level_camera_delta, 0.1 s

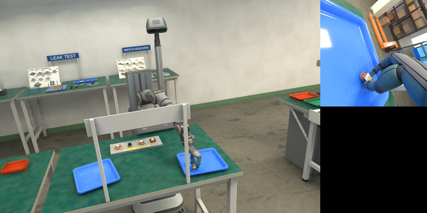R 123 756 1091, -15 98 -12, 61 -1 -79, 6, tips 13 26 105, 13 53 106, 5 37 58. Base. Camera 777, -3 34 94, 100 9 0

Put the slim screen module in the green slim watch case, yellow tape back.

R484475511500494500494t501505498i500494498m500500500 B500500500
